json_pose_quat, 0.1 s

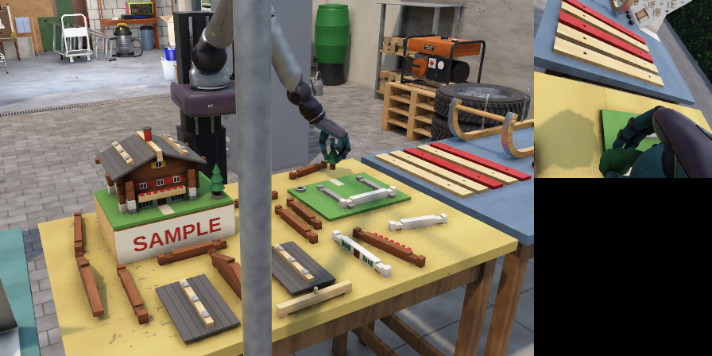R 417 292 82, 0 0 -100, 47 88 0, 24, tips 16 25 124, 24 64 125, 7 65 125, -10 42 57, -21 41 52. Base. Camera 1680 -484 616, -85 36 -38, 40 92 0
{"arm": {"position": [0.417, 0.292, 0.082], "rotation": [0.000, 0.243, 0.970, 0.001], "gripper": 0.024, "thumb": [0.016, 0.025, 0.124], "index": [0.024, 0.064, 0.125], "middle": [0.007, 0.065, 0.125], "ring": [-0.010, 0.042, 0.057], "little": [-0.021, 0.041, 0.052]}, "base": [0.000, 0.000, 0.000]}

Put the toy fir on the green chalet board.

{"arm": {"position": [0.445, 0.226, 0.089], "rotation": [0.000, 0.230, 0.973, 0.000], "gripper": 0.010, "thumb": [0.015, 0.034, 0.123], "index": [0.023, 0.061, 0.124], "middle": [0.006, 0.060, 0.124], "little": [-0.021, 0.040, 0.053]}}
